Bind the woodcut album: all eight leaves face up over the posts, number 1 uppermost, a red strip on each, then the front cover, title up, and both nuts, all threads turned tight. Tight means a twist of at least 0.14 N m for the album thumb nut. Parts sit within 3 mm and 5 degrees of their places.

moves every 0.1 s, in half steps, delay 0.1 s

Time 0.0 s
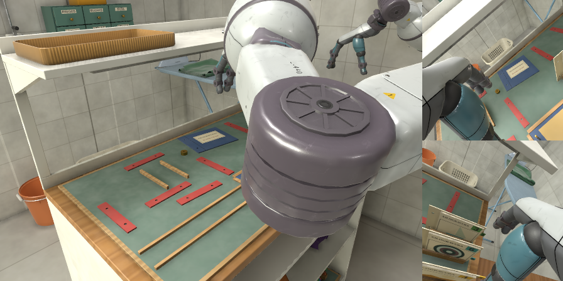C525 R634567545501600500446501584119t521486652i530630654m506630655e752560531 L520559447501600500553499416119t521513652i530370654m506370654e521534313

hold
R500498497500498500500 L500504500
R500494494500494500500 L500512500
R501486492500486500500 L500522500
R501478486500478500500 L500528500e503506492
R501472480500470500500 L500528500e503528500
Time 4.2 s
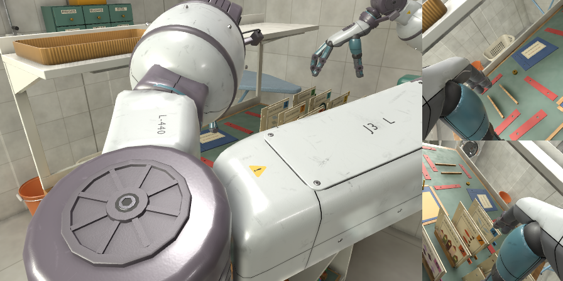C525 R609563508500600500403500525119t521486652i530630654m506630655e736560494 L491566423501600500549499413119t521513652i530370654m506370654e487540290

B490541493
B490541493
B491541493
B491541493
B490540493
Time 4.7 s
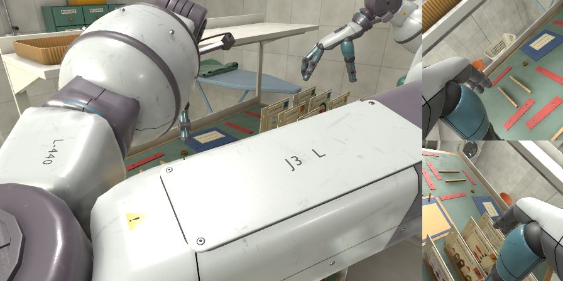C525 R597562494500600500404500527119t521486652i530630654m506630655e723560476 L477566411501600500547499411119t521513652i530370654m506370654e469540279

R498500501 B490540493
B491539493
B491538493
B491537494
B491536494
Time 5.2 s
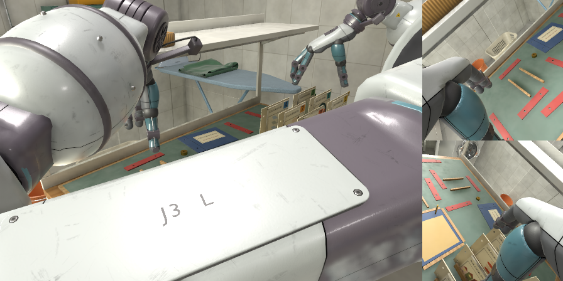C525 R583562480500600500405500530119t521486652i530630654m506630655e708560457 L461567401501600500544499410119t521513652i530370654m506370654e448540267

B492534494
L500500500 B492533494
B493531495
B493529495
B494526496
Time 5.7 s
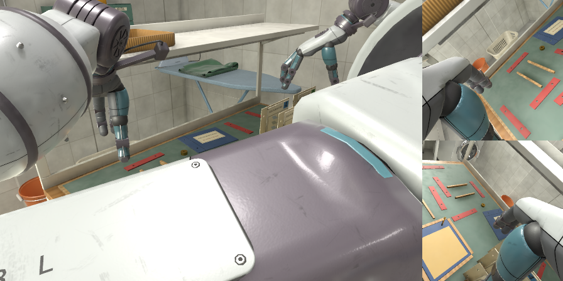C525 R574562470500600500405500532119t521486652i530630654m506630655e699560446 L450567393501600500542499409119t521513652i530370654m506370654e436540261

B494524496
B495522496
B495519496
B496516497
B497514498
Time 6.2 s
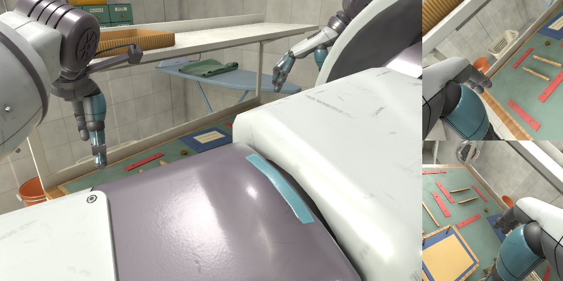C525 R567562463500600500406500533119t521486652i530630654m506630655e691560437 L442567388501600500541499409119t521513652i530370654m506370654e425540256

B498511498
B498508499
B498505499
hold
hold
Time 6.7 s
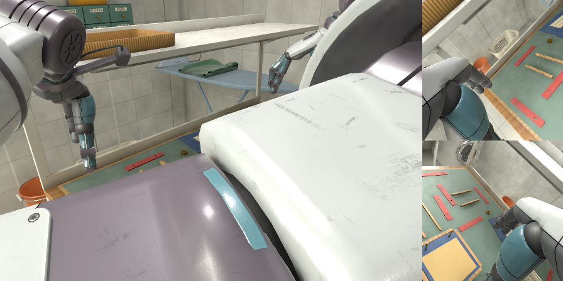C525 R564563460500600500406500534119t521486652i530630654m506630655e688560433 L439567386501600500541499409119t521513652i530370654m506370654e421540253

hold
hold
hold
hold
hold
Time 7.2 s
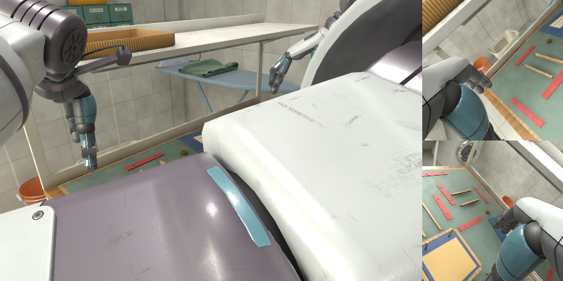C525 R564563460500600500406500534119t521486652i530630654m506630655e688560433 L439567386501600500541499409119t521513652i530370654m506370654e421540253

hold
hold
R500504500 L500502500
R500514500e501510502 L500512500e500506500
R500526500499500498500e501524504 L500526500499500498500e498514501
R500538500e498538507 L500540500e497528503
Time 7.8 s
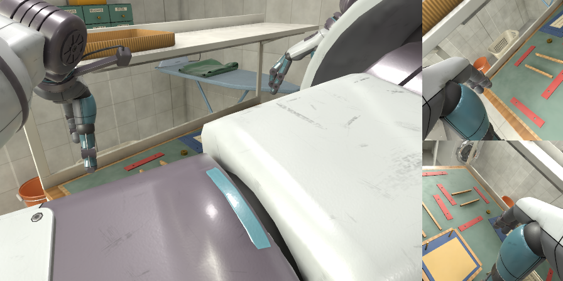C525 R564565460500600500406500534119t521486652i530630654m506630655e688562433 L439569386501600499541499409119t521513652i530370654m506370654e421542253

R498542501e499544508 L498544501e498542501
R498552501e501552507 L500552500e498558504
R500554500e501554504 L500552500e500568506
R500548500e501552504 L500548500e500566506
R500542500e500548506 L500544500e500558506
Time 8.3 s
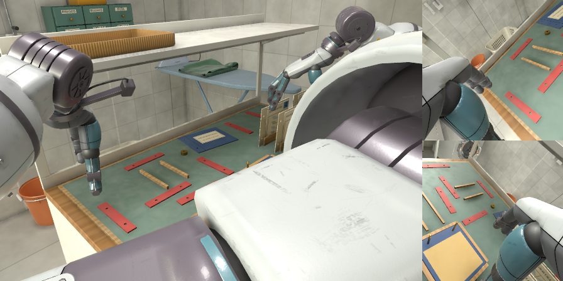C525 R564577460500600499406501534119t521486652i530630654m506630655e688573434 L439580386501600499541498409119t521513652i530370654m506370654e421553254

R500540500e500546506 L500542500e500554506
R500542500e500544503 L500542500e500552506
R500538500e500542503 L500538500e500548506
R500536500e500540503 L502536499e498546504
R500538500e501540504 L502538499e500546503
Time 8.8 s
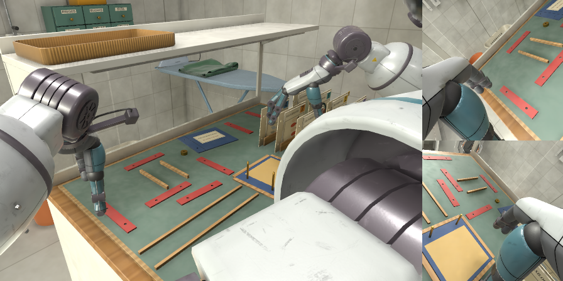C525 R564588460500600500406500534119t521486652i530630654m506630655e688585435 L439592386501600499541499409119t521513652i530370654m506370654e421568255

R500542500e501542504 L500540500e500548503
R500542500e500544503 L500542500e500550506
R500538500e500542503 L498540501e501550504
R500538500e501538502 L500540500e500546503
R500538500e503538503 L500538500e500544503
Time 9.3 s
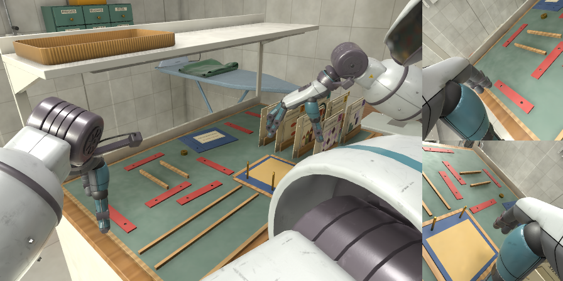C525 R564598460500600500406500534119t521486652i530630654m506630655e688596436 L439602386501600499541499409119t521513652i530370654m506370654e421582255

R500540500e503540503 L500540500e500548503
R500540500e503542503 L500540500e501552504
R500538500e501540504 L500538500e501550504
R500532500501500502500e500538506 L500532500501500502500e498544504
R500520500e498532507 L500522500e498536504
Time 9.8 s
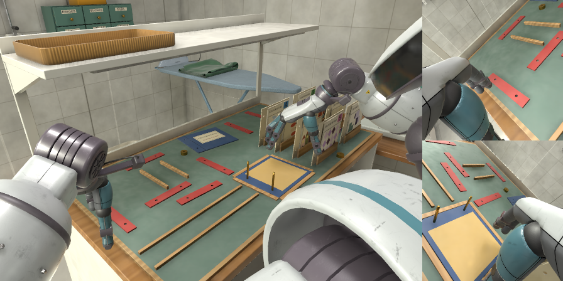C525 R564609460500600499406500534119t521486652i530630654m506630655e688606437 L439613386501600499541499409119t521513652i530370654m506370654e421595256

R500508500 Le498520504
hold
hold
hold
hold
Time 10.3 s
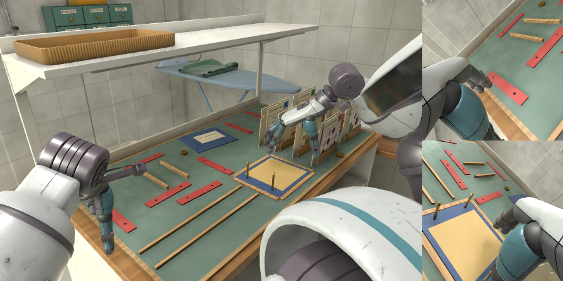C525 R564611460500600500406499534119t521486652i530630654m506630655e688610438 L439615386501600500541500409119t521513652i530370654m506370654e421599257

hold
Li499500500m500503500
Li497500500m500524497
Li494500500m501558479
Li493500499m502568450
Lm502549445
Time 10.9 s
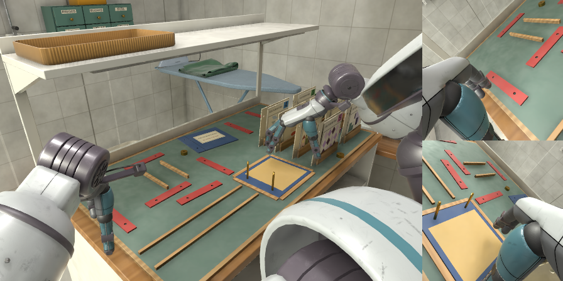C525 R564611460500600500406500534119t521486652i530630654m506630655e688610438 L439615386501600500541499409109t521514652i527370653m506397650e421599257

Lm502520460
hold
Lm500501495
Lm500500498
Le501514504
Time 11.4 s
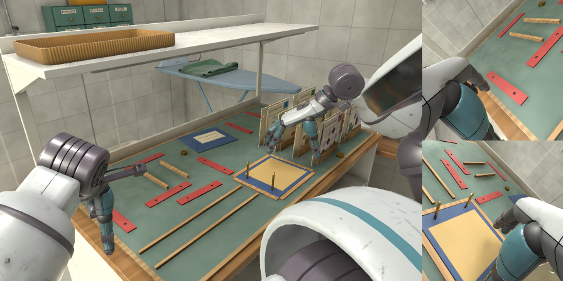C525 R564611460500600500406500534119t521486652i530630654m506630655e688610438 L439615386501600500541499409083t521514652i522375654m508446594e421599257

Le504532510
L499502498e507548517
Le508550522
L500502500
hold
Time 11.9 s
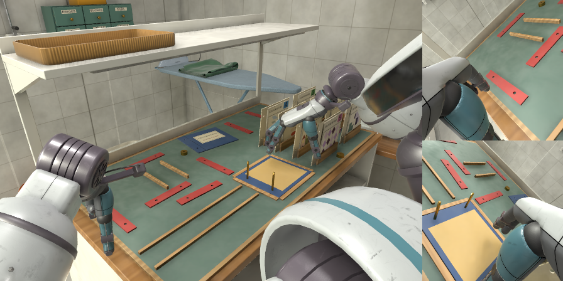C525 R564611460500600500406500534119t521486652i530630654m506630655e688610438 L439616386501600500540500409083t521514652i522375654m508446593e422608260

hold
Rt500509501i500502499m500488500
Rt498514502i501493502m500481501
Rt497532504i500482505m499481501 L500500500
Rt496533502i500481504m500483500
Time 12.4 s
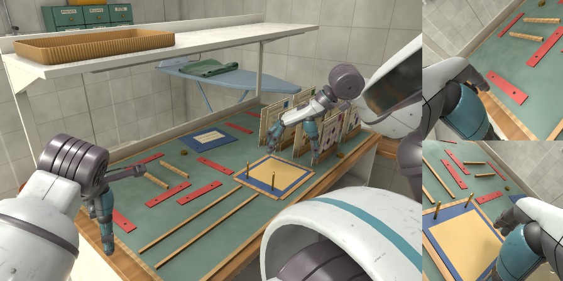C525 R564611460500600500406500534110t521494653i530629654m506620655e688610438 L439616386501600500540499409083t521514652i522375654m508446593e422609261

Rt499532501i500486503m500484500
Rt502531498i501500500m500485500
Rt504524498m500486500
Rt503516498i500507499m500490499
hold
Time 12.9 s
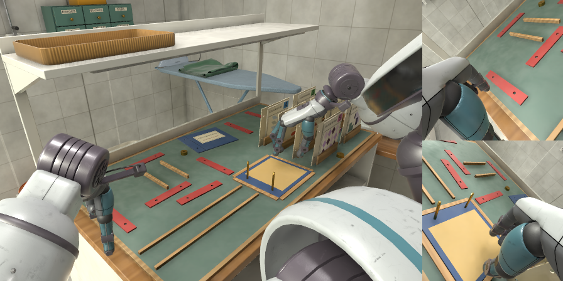C525 R564611460500600500406500534038t521544654i531612658m505593655e688610438 L439616386501600500540499409083t521514652i522375654m508446593e422609261

hold
Ri500499500m500499500
Ri500499500
Ri500508498
Ri500498500
Ri500493501
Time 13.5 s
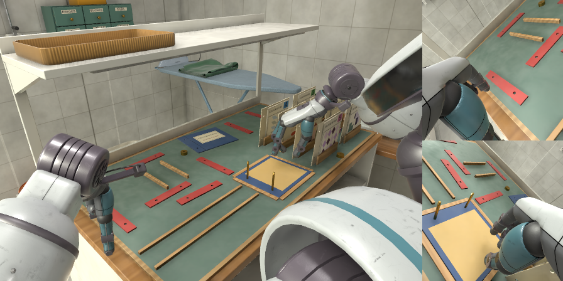C525 R564611460500600500406500534033t522548653i530614658m506589654e688610438 L439616386501600500540499409083t521514652i522375654m508446593e422609261

Ri500490501
Ri500493500
Ri500496500
Ri500494500
Ri500494500
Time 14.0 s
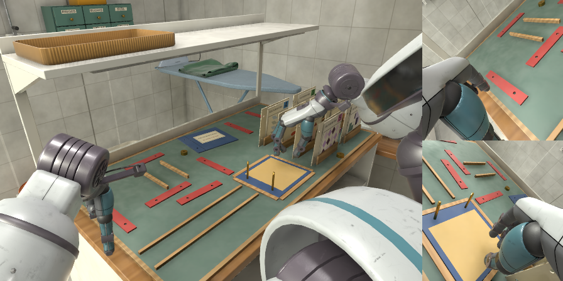C525 R564611460500600500406500534028t522548653i530605658m506589654e688610438 L439616386501600500540499409083t521514652i522375654m508446593e422609261

Ri500495499
Ri500496499
Ri500496499
Ri500495499
Ri500495499
Ri500497499
Ri500495498
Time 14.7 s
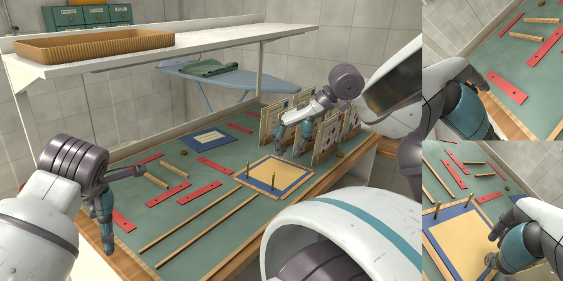C525 R564611460500600500406500534023t522548653i530594656m506589654e688610438 L439616386501600500540499409083t521514652i522375654m508446593e422609261

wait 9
R500500497
R499500496496500501500
R499500493494500502500e506496498
R496502490493498504500e509494498
R495500486491498505500e510494496
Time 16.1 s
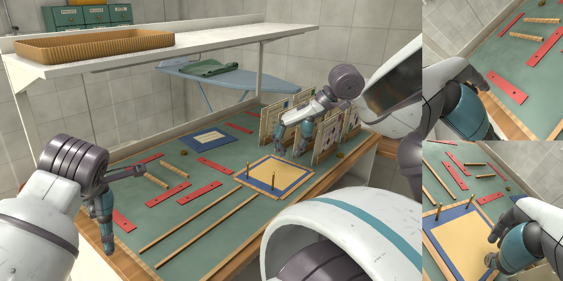C525 R564611459498600497406499534020t522548653i530589654m506589655e689610438 L439616386501600500540499409083t521514652i522375654m508446593e422609261

R495500483487498506500e509498495
R494498481484500509500e512498492
R494498478482500510500e513498491
R493496474479500510500e515496492
R493494471478500511500e516494491
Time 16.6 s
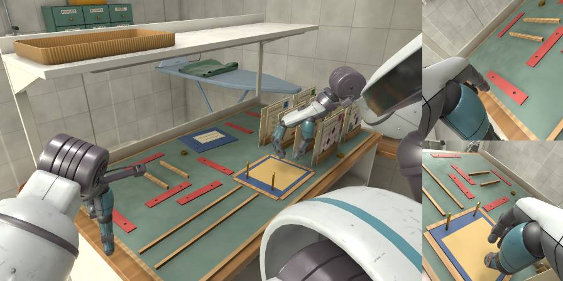C525 R562611453491598484406497533020t522548653i530589654m506589654e692609436 L439616386501600500540499409083t521514652i522375654m508446593e422609261

R493490471474500512500e518494490
R493486471471500515500e519492489
R493482471469502516500e521492487
R493478471466504516500e521492487
R493472471463504516500e522490486
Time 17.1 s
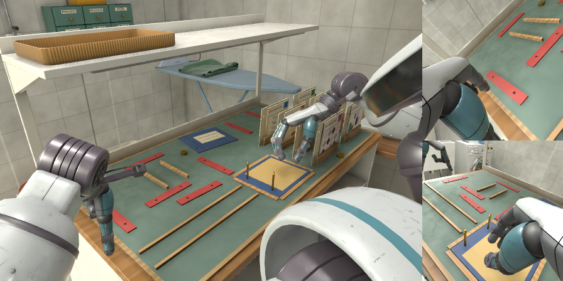C525 R560608445481591463406494535020t522548653i530589654m506589654e696607434 L439616386501600500540499409083t521514652i522375654m508446593e422609261

R495466476462506517500e524488485
R494460478459508520500e525488483
R497456481456510520500e527490482
R499450490453512520500e524488482
R500446497451512519500e528484481
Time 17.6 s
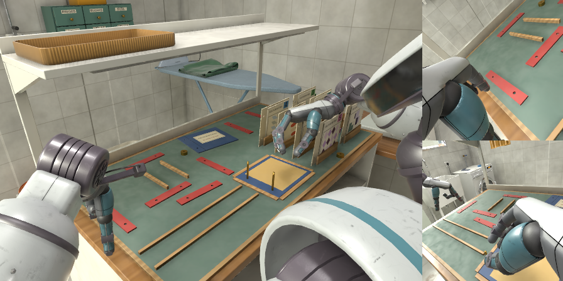C525 R557595437463565434410493544020t522548653i530589654m506589654e703604429 L439616386501600500540499409083t521514652i522375654m508446593e422609261

R501442507448514519500e528484481
R503438519446518520500e527484479
R508436530445520519500e528484478
R511436540442522519500e530482476
R515438553439524519500e527484476
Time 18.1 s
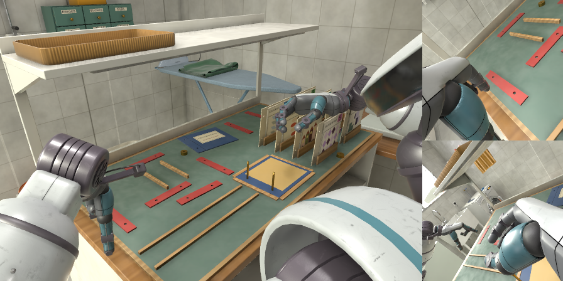C525 R557579440445526421418502557020t522548653i530589654m506589654e709600425 L439616386501600500540499409083t521514652i522375654m508446593e422609261

R520444568438526520500e529480475
R526448581438528520500e530478474
R531456593436530518500e530476474
R537464600434532518500e527476473
R545476609432534517500e530474471
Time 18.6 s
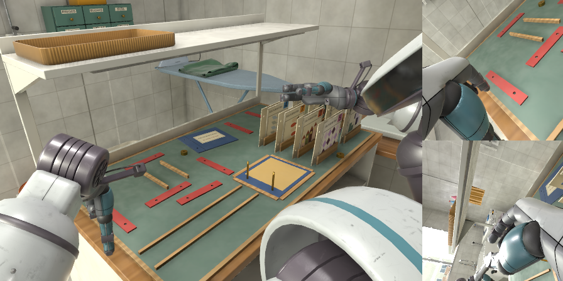C525 R563561463426469441433528569020t522548653i530589654m506589654e718593417 L439616386501600500540499409083t521514652i522375654m508446593e422609261

R555488617431534515500e529472472
R561498622429536517500e523476475
R568506626428538518500e520478477
R574516627429538519500e515482481
R578524626428538521500e515482484
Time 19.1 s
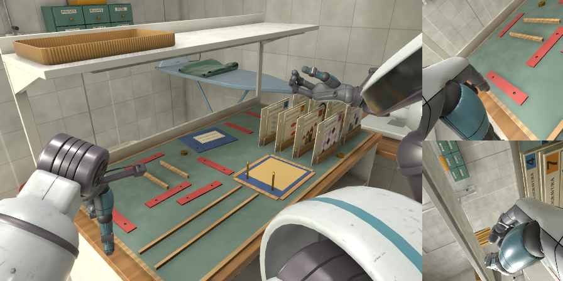C525 R577558494422438491447558562020t522548653i530589654m506589654e723588412 L439615386501600500540500409083t521514652i522375654m508446593e422609261

R581528620425540523500
R583532613423540527500
R581540602422538529500
R578546589421536532500e497498505
R573552572420534533500e492508509
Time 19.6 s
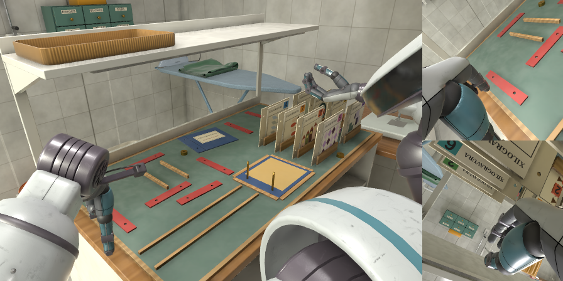C525 R600566527446440559448579532020t522548653i530589654m506589654e725585410 L439616386501600500540499409083t521514652i522375654m508446593e422609261

R562560552418532534500e489512512
R562578534417530533500i499501500e495510504
R562590513416526534500i499502501
R557592490415524537500i499503501
R553582472421524540500
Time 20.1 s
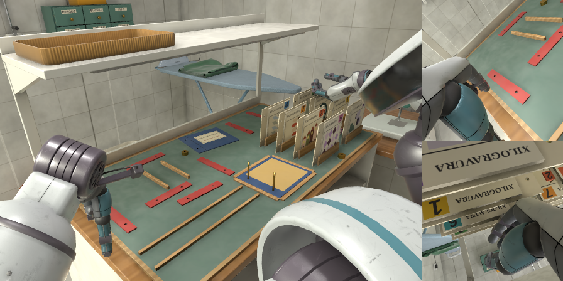C525 R618581543487500599423562490020t522548653i529588655m506589655e720588415 L438616385501600500541499409083t521514652i522375654m508446593e422609261

R549568468428526539500i503509501
R541546480439528537500i507512500
R538524483450528533500i507510499
R537502478457526533500i507504499
R537486478461526531500i504495499
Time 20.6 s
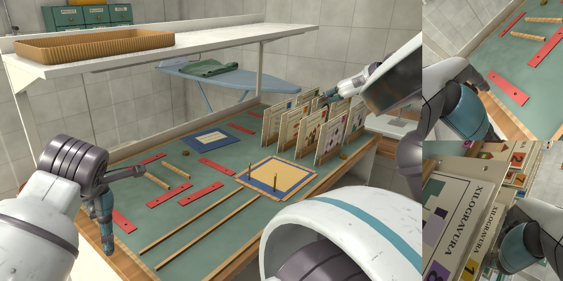C525 R628593536502555584403522488024t519548653i532598655m506589655e721587415 L439616386501600500540499409083t521514652i522375654m508446593e422609261

R535482483462530533500t510497501i501492499e509478492
R532484488461532531500t518495501e509478492
R530482489463530530500t520491501
R529480488464530529500t522488502
R525472489467528529500t501496501i500499500
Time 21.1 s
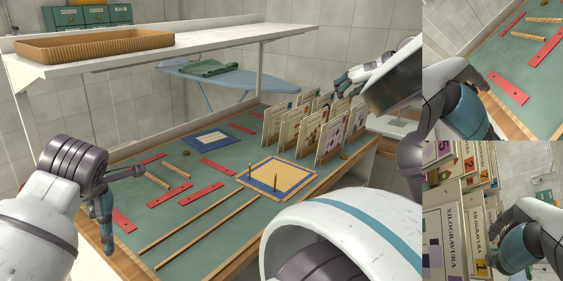C525 R636589530501582557401493512021t528549652i535591653m506589655e722583413 L439616386501600500540499409083t521514652i522375654m508446593e422609261

R521470487468526528500t491501501i500496500
R518470490470526526500t488503501
R516472488472524522500t492503500
R515472490473522521500t496502500
R515472490475520520500e503486497
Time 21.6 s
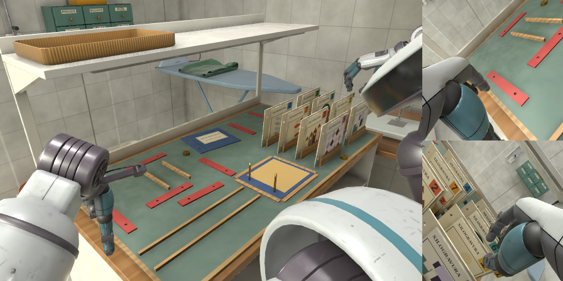C525 R641582526491594532411477540022t523547653i535589654m506589654e723581413 L439616386501600500540499409083t521514652i522375654m508446593e422609261

R513474491477518520500
R513476491479516518500
R509480492480514517500
R508480493482512513500
R508482493485510510500
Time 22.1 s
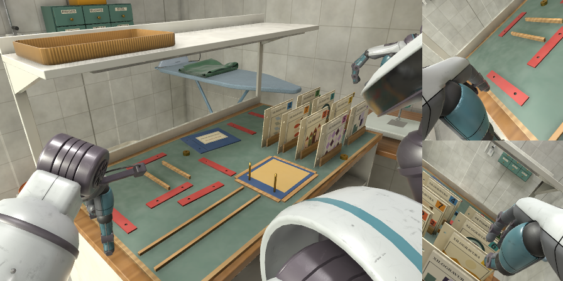C525 R644575523478596515424473559021t522548653i535589654m506589655e724578412 L439616386501600500540499409083t521514652i522375654m508446593e422609261

R506484495488510511500
R506486495489508509500
R505490496490506506500
R504492499493504504500
R503496500495504504500
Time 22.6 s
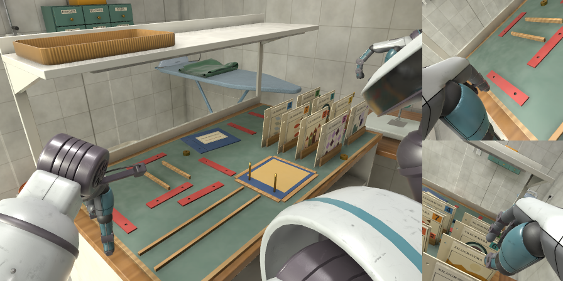C525 R646570521470595505432475569021t522548653i535589654m506589655e724578412 L439616386501600500540499409083t521514652i522375654m508446593e422609261

R502498499
hold
hold
hold
R500508500 L504496505t500498501i499503501
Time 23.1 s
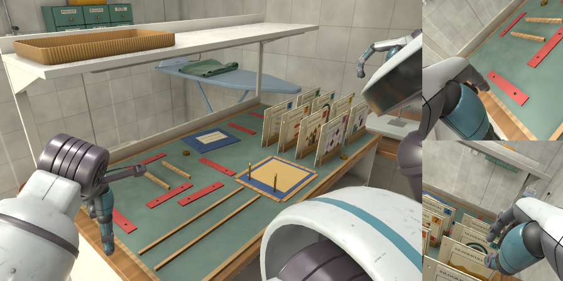C525 R646570520469595504433475570021t522548653i535589654m506589655e724578412 L439616386501600500540499409083t521514652i522375654m508446593e422609261

R500518500 L509492508500498500500t500495501i499506500
R501532502 L520482517t500491501i500509500
R501544502 L527476522500496500500t500489501i500509499
R500540500 L524476521t500488501
R500528500 L520482517i500505499e484430506
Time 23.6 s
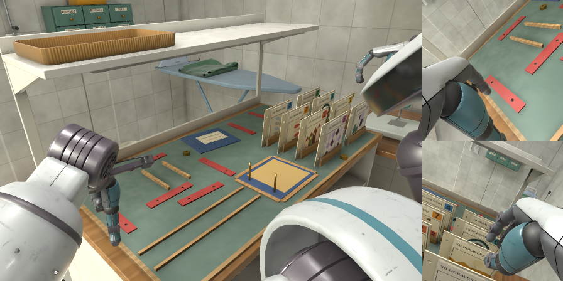C525 R646577521469595504433475570021t522548653i535589654m506589655e726577408 L443612389500600499543499410066t522503655i522387655m508446593e417595264

R500520500 L517484514502498499500t500496498i500507500e488440508
R500520500 L513486512502496499500t500494499i500510496e492476518
R500520500 L515486514502496499500t500492500i501511491e493522535
R498518501 L523482520500496500500t500491499i502510486e492554563
R498518501 L531474526500496500500t501490493i503509485e491566587
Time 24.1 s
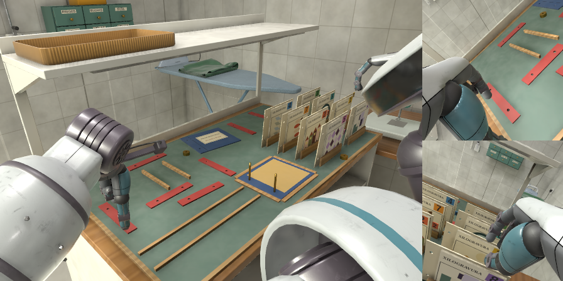C525 R646583520469595504433475570021t522548653i535589654m506589655e728577406 L448608393501600500545499411048t522492653i522401648m508446593e415593272

R500512500 L536468532501496502500t501489486i502509490
R500506500 L540466534501494502500t502489482i502510495
L543464537500494500500t501492486i501509498e495522610
L543468537500494500500t501492492i501506499e495490595
L544470538498494501500t500491498i500503500e493468586
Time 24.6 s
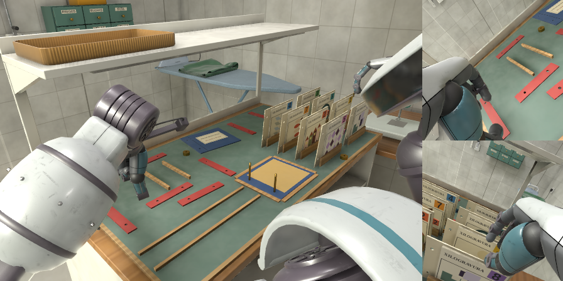C525 R646585520469595504433475570021t522548653i535589654m506589655e728576406 L458599402500600501549500413025t524476635i526416635m508446593e413601298

L546474537500492500500t500491499e495460579
L547482539500492500500t500500501i501504498m500500499e495458571
L548492540500494500500t500502500i500501500m500499500e498458565
L548502540502494499500t500499500m500500501e503462561
L547514539502494499500t500498499i500501500m500500501e504464553
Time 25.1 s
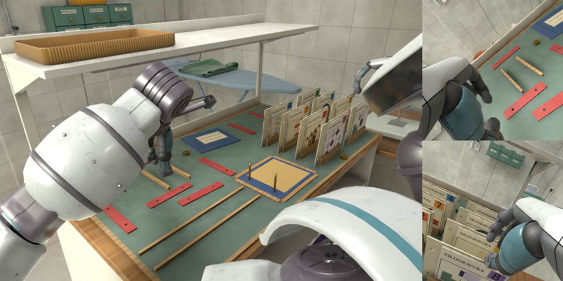C525 R646585521469595504433475570021t522548653i535589654m506589655e728576406 L469594411499600500554500416017t524470634i526419634m508446592e413592314

L546522540503494500500t501490497i501508497m500500497e504462547
L543528537503494500500t500498500i500499500m500500499e506464543
L542534535500494500500e506468543
L540538534500494500500m500500502e510486547
L540540534502494499500e512494548
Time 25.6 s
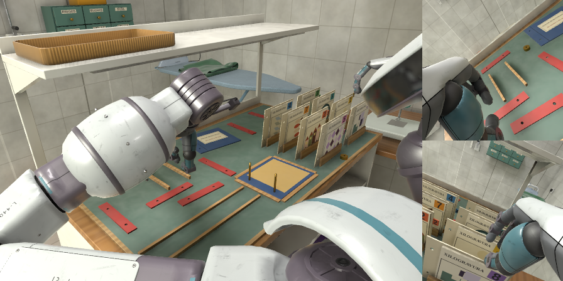C525 R646585520469595504433475570021t522548653i535589654m506589655e728576406 L481600421499600500559501420012t524465633i526420634m508446592e414583328

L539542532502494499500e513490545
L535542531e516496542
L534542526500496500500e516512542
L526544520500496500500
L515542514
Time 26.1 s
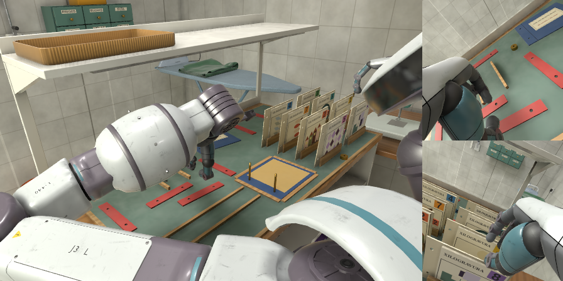C525 R646585520469595504433475570021t522548653i535589654m506589655e728576406 L491612430499600500564501423014t524466633i526418635m508445593e418584342

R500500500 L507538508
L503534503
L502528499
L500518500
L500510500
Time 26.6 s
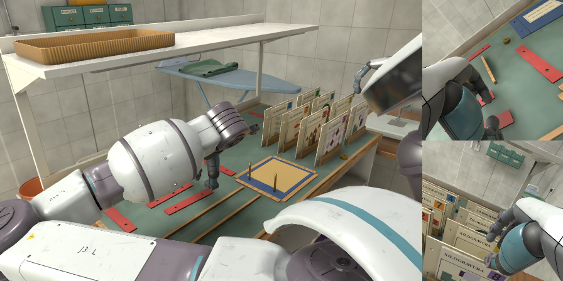C525 R646585520469595504433475570021t522548653i535589654m506589655e728576406 L493621431499600501564501423014t524466633i526418635m508445593e419588342

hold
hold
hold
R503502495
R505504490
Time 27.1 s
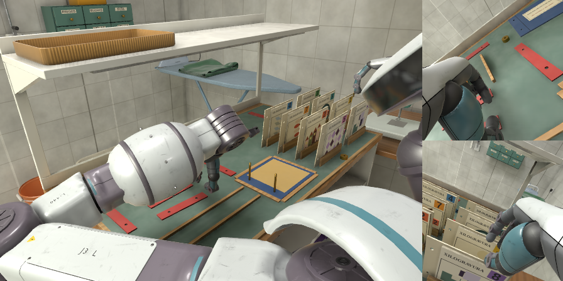C525 R646585520469595504433475570021t522548653i535589654m506589655e728576405 L493622432499600501564501423014t524466633i526418635m508445593e419589342

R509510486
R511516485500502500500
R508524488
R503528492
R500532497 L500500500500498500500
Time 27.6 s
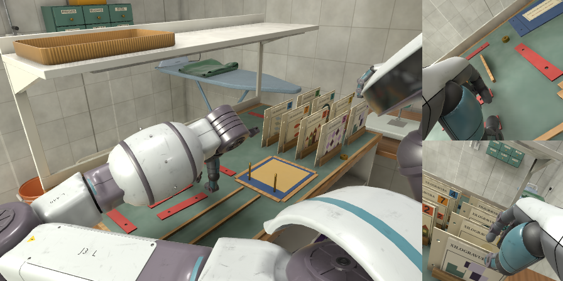C525 R648590517469595505434475570021t522548653i535589654m506589654e732571400 L493622431499600501564501423014t524466633i526418635m508445593e419589342

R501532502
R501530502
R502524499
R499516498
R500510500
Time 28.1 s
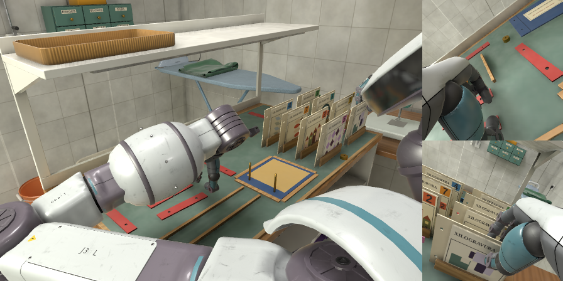C525 R648597517469595505434475570021t522548653i535589654m506589654e733570398 L493622431499600501565501424014t524466633i526418635m508445593e419589342

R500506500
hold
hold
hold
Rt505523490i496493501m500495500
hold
